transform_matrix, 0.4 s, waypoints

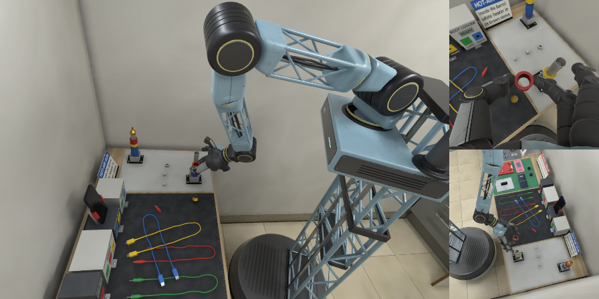R 595 4 981, 68 -16 -71, -24 -97 -1, 30, tips 0 -28 176, 30 95 176, 0 26 178, -30 95 176. Camera 399 788 1752, 9 -77 -63, -96 -24 16
matrix: 0.692 -0.242 0.680 0.595 -0.179 -0.970 -0.163 0.004 0.700 -0.009 -0.714 0.981; gripper: 0.030; thumb: 0.000 -0.028 0.176; index: 0.030 0.095 0.176; middle: 0.000 0.026 0.178; ring: -0.030 0.095 0.176

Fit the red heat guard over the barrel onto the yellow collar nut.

matrix: 0.691 -0.233 0.685 0.619 -0.173 -0.972 -0.156 -0.081 0.702 -0.011 -0.712 1.006; gripper: 0.016; thumb: 0.000 -0.020 0.172; middle: 0.000 0.011 0.173
